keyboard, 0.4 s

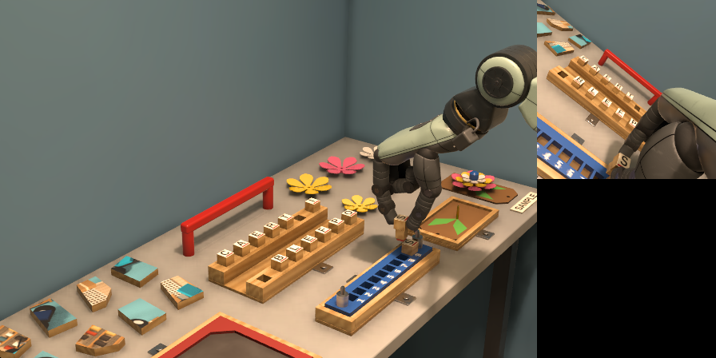R 191 579 1142, -1 100 1, -81 -2 58, 4, tips 20 40 148, 21 72 150, 8 54 76, -13 51 68. Camera 670, 0 41 91, 100 0 0

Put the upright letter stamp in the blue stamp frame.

> d2 f14 s6 e4 x4
